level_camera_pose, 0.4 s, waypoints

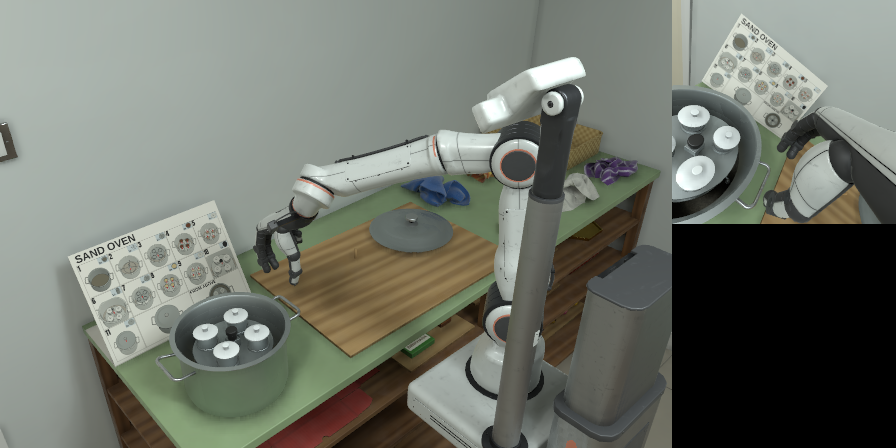R -151 862 1228, 3 100 -4, -67 5 74, 67, tips 21 23 177, 34 111 178, 9 111 178, -14 57 94, -30 55 84. Base. Camera 1110, -1 51 86, 100 2 0
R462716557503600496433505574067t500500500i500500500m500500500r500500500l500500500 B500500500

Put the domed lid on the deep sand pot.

R480720583503600497434504575057t500504500i500494500m500495499l501500500
